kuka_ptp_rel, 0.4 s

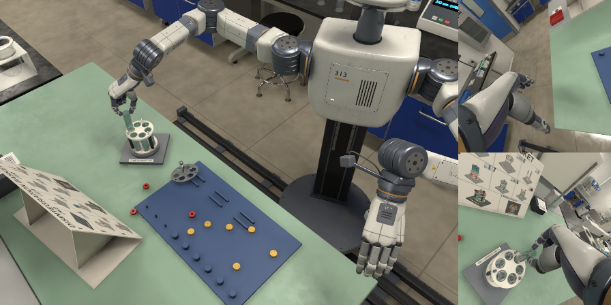R joints 79 115 -75 104 66 -63 47, 345 -701 189, 4 -8 -100, 64 -77 8, 9, tips 15 30 124, 15 64 125, 7 45 63, -10 42 56, -22 41 51. L joints 80 30 -60 100 52 -98 56, 608 112 230, 0 0 -100, -100 0 0, 96, tips 15 12 123, 21 -106 124, 4 -106 125, -13 -107 122, -28 -104 102. Torso joints 625. Base. Camera 1084 14 1008, -61 -28 -74, -37 93 -6

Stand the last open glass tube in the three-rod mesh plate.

R: PTP_REL {A1 -0.04, A2 -0.09, A3 0.02, A4 -0.39, A5 0.13, A6 0.12, A7 -0.30}
R: GRIP(0.0)
